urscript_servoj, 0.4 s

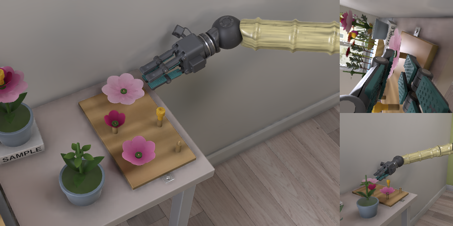R joints 102 78 67 105 -9 -43 -1, 719 -334 49, 31 92 -24, -9 -22 -97, 19. Torso joints 408. Camera 188 337 951, 36 -52 -77, -77 -64 7
servoj([1.7837, 1.3632, 1.1703, 1.8368, -0.1565, -0.7564, -0.0205])
rq_move(211)
set_torso([0.408])

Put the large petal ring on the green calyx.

servoj([1.7716, 1.3249, 1.1666, 1.8480, -0.1364, -0.7068, -0.0368])
